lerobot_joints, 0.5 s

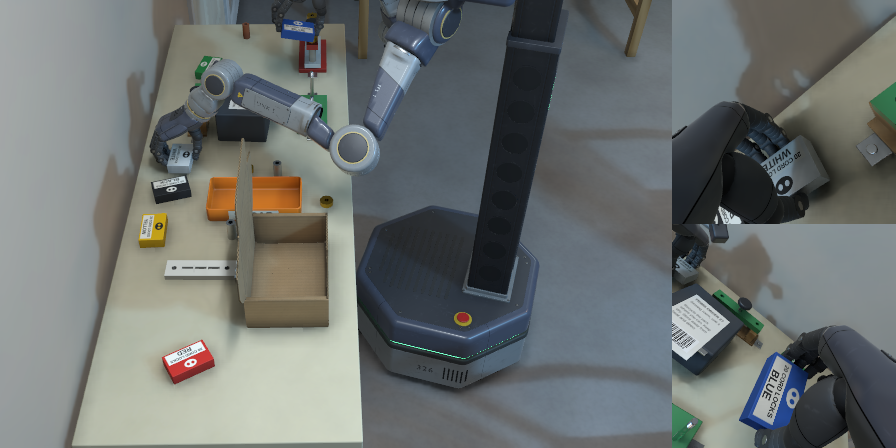R joints -36 34 -13 118 -14 -106 18, 406 65 176, 19 7 -98, 91 37 21, 70, tips 15 5 124, 21 90 126, 3 90 126, -12 89 122, -27 84 111. L joints 64 51 -68 83 35 -67 21, 567 393 23, 0 0 -100, -97 -23 0, 43, tips 16 -16 124, 21 -74 125, 4 -74 125, -13 -73 122, -28 -71 109. Torso joints 527. Base. Camera -162 1611 1140, 21 -69 -69, -96 -30 0
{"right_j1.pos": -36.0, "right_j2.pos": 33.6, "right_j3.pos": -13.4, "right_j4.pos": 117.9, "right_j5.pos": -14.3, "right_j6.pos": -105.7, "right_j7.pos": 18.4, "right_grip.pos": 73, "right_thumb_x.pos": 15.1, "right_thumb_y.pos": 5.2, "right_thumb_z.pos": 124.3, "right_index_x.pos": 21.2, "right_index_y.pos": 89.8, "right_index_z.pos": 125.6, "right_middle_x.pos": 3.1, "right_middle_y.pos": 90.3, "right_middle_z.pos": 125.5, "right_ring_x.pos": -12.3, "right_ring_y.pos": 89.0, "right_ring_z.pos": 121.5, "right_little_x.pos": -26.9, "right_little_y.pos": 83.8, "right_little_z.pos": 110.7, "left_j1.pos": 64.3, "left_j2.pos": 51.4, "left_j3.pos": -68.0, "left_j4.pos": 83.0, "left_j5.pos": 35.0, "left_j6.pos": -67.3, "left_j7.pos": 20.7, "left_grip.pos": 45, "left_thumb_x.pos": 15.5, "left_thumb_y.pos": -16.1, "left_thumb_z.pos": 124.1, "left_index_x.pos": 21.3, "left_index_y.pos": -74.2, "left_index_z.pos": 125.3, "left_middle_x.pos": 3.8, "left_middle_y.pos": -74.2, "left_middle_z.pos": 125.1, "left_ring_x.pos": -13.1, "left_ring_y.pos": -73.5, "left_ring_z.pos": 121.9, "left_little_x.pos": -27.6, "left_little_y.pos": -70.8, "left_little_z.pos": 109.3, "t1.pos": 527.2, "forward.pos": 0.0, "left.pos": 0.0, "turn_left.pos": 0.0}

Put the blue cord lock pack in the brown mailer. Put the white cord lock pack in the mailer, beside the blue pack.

{"right_j1.pos": -36.1, "right_j2.pos": 33.5, "right_j3.pos": -13.4, "right_j4.pos": 117.9, "right_j5.pos": -14.4, "right_j6.pos": -105.7, "right_j7.pos": 18.5, "right_grip.pos": 58, "right_thumb_x.pos": 15.5, "right_thumb_y.pos": 18.9, "right_thumb_z.pos": 124.2, "right_index_x.pos": 20.9, "right_index_y.pos": 82.1, "right_index_z.pos": 125.2, "right_middle_x.pos": 2.8, "right_middle_y.pos": 86.2, "right_middle_z.pos": 125.4, "right_ring_x.pos": -12.4, "right_ring_y.pos": 87.4, "right_ring_z.pos": 121.6, "right_little_x.pos": -27.8, "right_little_y.pos": 86.3, "right_little_z.pos": 109.3, "left_j1.pos": 65.4, "left_j2.pos": 59.3, "left_j3.pos": -63.1, "left_j4.pos": 85.6, "left_j5.pos": 42.7, "left_j6.pos": -75.1, "left_j7.pos": 18.8, "left_grip.pos": 30, "left_thumb_x.pos": 14.8, "left_thumb_y.pos": -28.1, "left_thumb_z.pos": 122.3, "left_index_x.pos": 21.2, "left_index_y.pos": -67.2, "left_index_z.pos": 124.3, "left_middle_x.pos": 3.9, "left_middle_y.pos": -70.5, "left_middle_z.pos": 124.2, "left_ring_x.pos": -12.9, "left_ring_y.pos": -70.8, "left_ring_z.pos": 121.6, "left_little_x.pos": -27.5, "left_little_y.pos": -70.8, "left_little_z.pos": 109.2, "t1.pos": 527.6, "forward.pos": -0.1, "left.pos": 0.2, "turn_left.pos": 0.0}
